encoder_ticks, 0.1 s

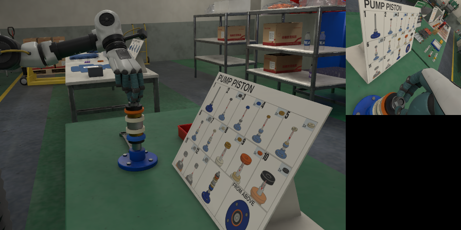R joints 46 14 55 -25 -89 70, 578 -463 1004, 0 1 -100, 15 -99 -1, 13, tips 14 32 124, 23 61 124, 6 60 124, -10 41 57, -22 41 51. Torso joints 444. Base. Camera 333 -1316 1209, 38 88 -29, 91 -40 -4
2574,2209,2669,1764,1030,2840,13,14,32,124,23,61,124,6,60,124,-10,41,57,-22,41,51,444,0,0,2048

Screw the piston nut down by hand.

2546,2219,2721,1791,1052,2766,15,14,31,124,23,63,124,6,62,124,-9,41,57,-22,40,52,444,0,0,2048
